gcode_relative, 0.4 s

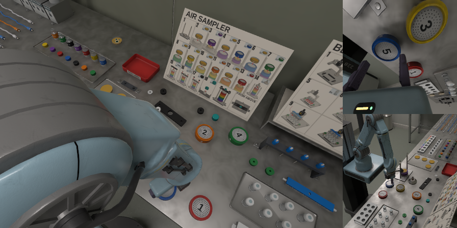R 406 -84 62, 0 0 -100, 93 -38 0, 72. Base. Camera 285 -125 664, 45 26 -86, 55 -83 4

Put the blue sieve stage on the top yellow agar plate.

G91 G1 X0.5 Y1.3 Z-14.1
